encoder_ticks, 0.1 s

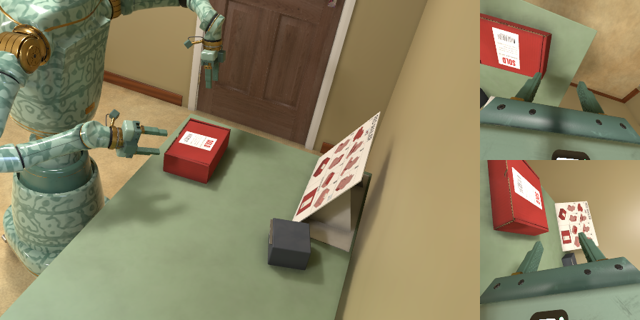R joints 16 56 -34 133 12 -27 149, 481 -152 929, 78 59 -21, 26 0 97, 70. L joints 104 53 -90 109 119 -100 90, 510 231 970, 15 -8 -99, -3 100 -9, 70. Torso joints 272. Base. Camera 959 -1319 1830, -15 79 -59, 94 29 15
2229,2685,1657,3556,2188,1739,3742,70,3232,2647,1021,3290,3406,910,3067,70,272,0,0,2048

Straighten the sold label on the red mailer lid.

2229,2685,1657,3557,2188,1738,3743,70,3236,2652,1021,3285,3413,903,3059,70,272,0,0,2048
